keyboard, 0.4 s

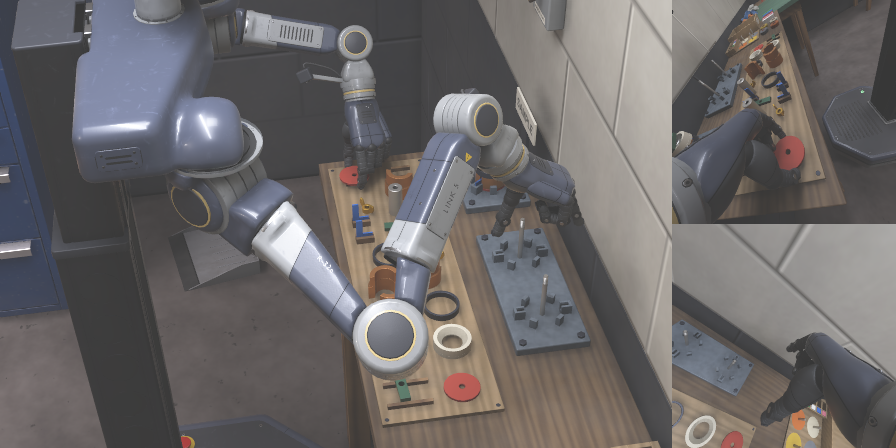R 242 1036 1213, 0 100 0, 99 0 14, 72, tips 15 -12 123, 16 105 124, 6 44 74, -10 40 66, -22 39 59. L -22 1281 1666, -14 99 -5, -34 0 94, 34, tips 15 -12 125, 15 -80 125, 6 -44 74, -10 -40 66, -22 -39 60. Base. Camera 1299, -3 64 76, 100 5 0

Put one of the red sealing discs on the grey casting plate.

R> x1 L> x15 thumb 1 -8 -1 index 1 11 -1 middle 0 0 -3 ring 0 0 -3 little 1 0 -4
